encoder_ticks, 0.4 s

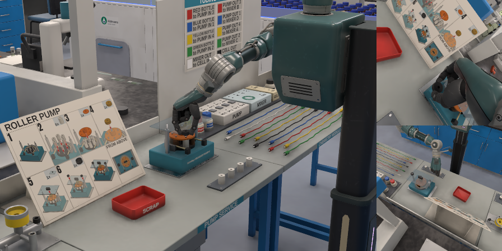R joints 75 37 -98 123 36 -68 72, 449 14 166, -1 -1 -100, 90 43 -1, 10, tips 15 30 124, 16 65 125, 7 45 63, -10 43 56, -22 42 51. Torso joints 787. Base. Camera -528 1342 768, 56 -76 -33, -81 -59 0
2904,2473,929,3453,2454,1275,2864,10,15,30,124,16,65,125,7,45,63,-10,43,56,-22,42,51,787,0,0,2048

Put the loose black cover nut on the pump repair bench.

2841,2376,945,3460,2382,1008,3146,0,18,44,120,17,51,121,7,45,63,-10,43,56,-21,42,52,787,0,0,2048
